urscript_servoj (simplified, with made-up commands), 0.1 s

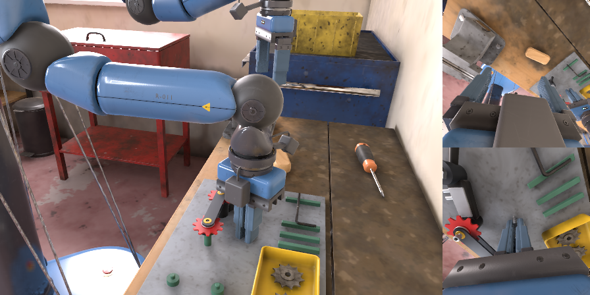R joints 8 15 74 0 -89 117, 523 -278 820, 0 0 -100, 82 -57 0, 8. L joints -19 31 83 0 -113 35, 575 47 1002, 0 0 -100, 29 -96 0, 94. Torso joints 764. Base. Camera 491 -740 1202, -3 89 -45, 100 4 2
right: servoj([0.1411, 0.2645, 1.2864, 0.0020, -1.5512, 2.0347])
right: rq_move(235)
left: servoj([-0.3293, 0.5339, 1.4429, -0.0008, -1.9770, 0.6182])
left: rq_move(0)
set_torso([0.764])
set_base([0.000, 0.000, 0.0000])

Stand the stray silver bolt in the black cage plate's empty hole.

right: servoj([0.1412, 0.2640, 1.2954, 0.0021, -1.5598, 2.0347])
right: rq_move(236)
set_base([0.000, 0.000, -0.0001])
